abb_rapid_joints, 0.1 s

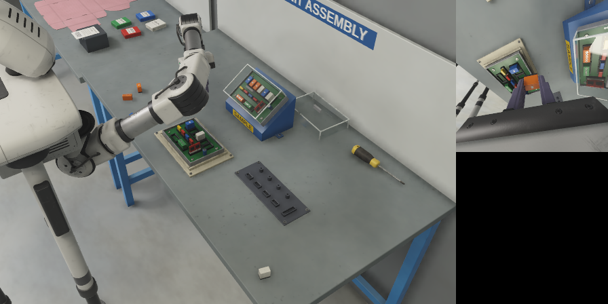R joints 33 118 -87 96 -66 104 -15, 704 107 154, -4 -26 -96, 98 -20 1, 27. Torso joints 554. Base. Camera 83 -1014 1044, 40 62 -68, 83 -55 -1
MoveAbsJ [33.1,118.2,-87.4,95.9,-66.3,104.1,-15.3], vmax, fine, tool0;
g_MoveTo 26.8;
Set_torso [553.8];
Set_base [0.0,0.0,0.0];

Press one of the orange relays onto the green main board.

MoveAbsJ [41.5,116.5,-84.0,109.6,-67.5,101.0,-16.5], vmax, fine, tool0;
g_MoveTo 0.0;
Set_base [0.1,-0.1,0.0];
